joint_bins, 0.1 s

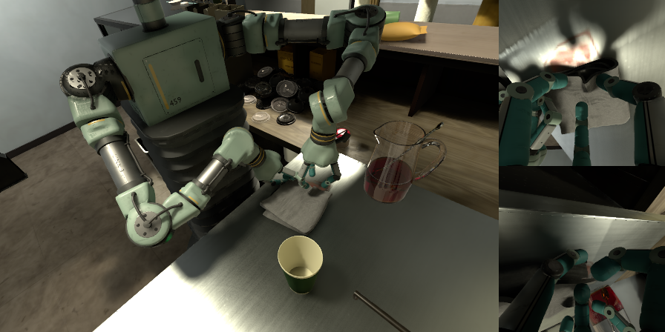R joints 53 11 -85 119 -165 90 173, 335 137 924, 13 51 -85, 8 85 52, 10, tips 0 0 147, 17 10 109, -17 10 108. L joints 91 40 -107 113 -115 85 72, 430 165 974, -7 -8 -99, 91 41 -10, 41, tips 0 28 147, 25 -14 147, -24 -14 147. Torso joints 465. Camera 769 -218 1519, -65 35 -68, 59 79 -15

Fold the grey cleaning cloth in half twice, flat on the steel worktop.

128 128 128 128 128 128 128 19 128 128 128 128 128 128 128 128 128 127 137 131 133 126 125 136 75 128 128 128 128 128 128 128 128 128 128
